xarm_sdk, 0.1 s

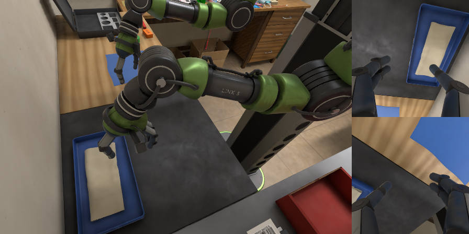R 538 -199 122, 0 0 -100, -70 -72 0, 80, tips 0 -49 145, 12 48 147, -12 48 146. L 584 125 138, 0 0 -100, 99 14 0, 81, tips 0 50 146, 12 -49 147, -12 -49 147. Base. Camera 585 368 558, -27 -57 -77, -95 30 11
right.set_servo_cartesian([537.8, -198.5, 122.1, -179.9, -0.2, -44.2])
right.set_gripper_position(537)
right.move_thumb(0.0, -49.0, 145.1)
right.move_index(11.5, 47.6, 146.8)
right.move_middle(-11.5, 48.0, 146.4)
left.set_servo_cartesian([584.5, 125.4, 138.4, -179.9, 0.2, 98.3])
left.set_gripper_position(548)
left.move_thumb(0.0, 49.6, 145.9)
left.move_index(11.5, -48.5, 146.7)
left.move_middle(-11.5, -49.0, 146.8)
base.move(0.0, 0.0, 0.0)

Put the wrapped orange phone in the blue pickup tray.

right.set_servo_cartesian([538.3, -198.5, 121.9, -179.9, -0.2, -44.2])
right.set_gripper_position(536)
right.move_thumb(0.0, -49.1, 145.0)
right.move_index(11.5, 47.7, 146.6)
left.set_servo_cartesian([566.0, 124.2, 150.7, -179.3, -0.2, 99.8])
left.set_gripper_position(550)
left.move_thumb(0.0, 49.8, 145.8)
left.move_index(11.5, -48.9, 146.7)
left.move_middle(-11.5, -49.3, 146.8)
base.move(-0.1, 0.1, 0.0)
